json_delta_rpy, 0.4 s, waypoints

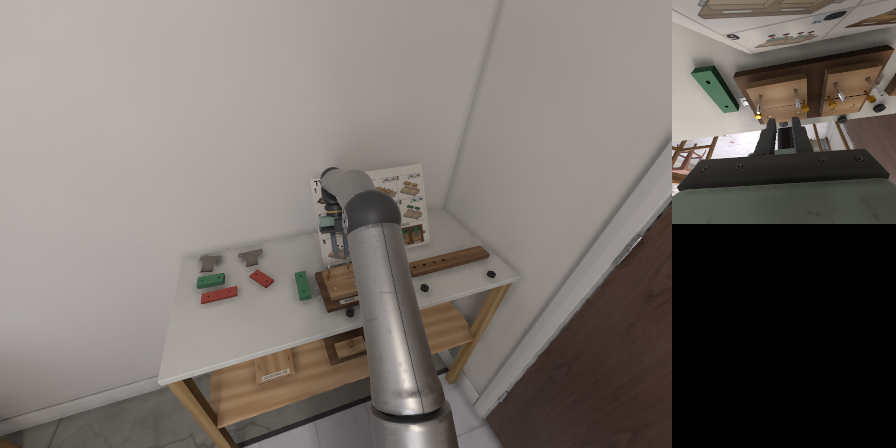R 597 -82 110, -47 4 -88, -9 -100 1, 22. Base. Camera 16 123 677, 77 -25 -59, -31 -95 0

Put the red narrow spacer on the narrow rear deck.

{"arm": {"position": {"x": 21.3, "y": 98.2, "z": 0.0}, "rotation": {"roll": -0.5, "pitch": -8.7, "yaw": -15.2}, "grip": 0.56}, "base": {"forward": 0.6, "left": 0.0, "turn_left": 0.0}}
